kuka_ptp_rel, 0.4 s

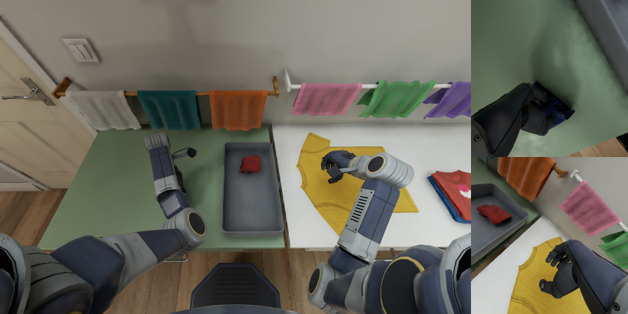R joints 27 9 2 108 20 -85 -31, 443 -324 972, 0 0 -100, 100 9 0, 37, tips 15 21 124, 21 73 125, 4 73 125, -13 73 122, -28 76 109. L joints -26 35 56 64 -32 -99 -17, 410 225 853, -77 -8 -64, -63 -6 77, 8, tips 16 -38 123, 21 -60 125, 4 -61 124, -13 -57 122, -28 -58 109. Torso joints 709. Base. Head 0 55. Camera 106 -1 1559, 57 0 -82, 0 -100 0

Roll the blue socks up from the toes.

R: GRIP(37.1)
L: PTP_REL {A1 2.48, A2 1.76, A3 -0.69, A4 -4.66, A5 -1.69, A6 0.30, A7 1.10}
L: GRIP(0.0)
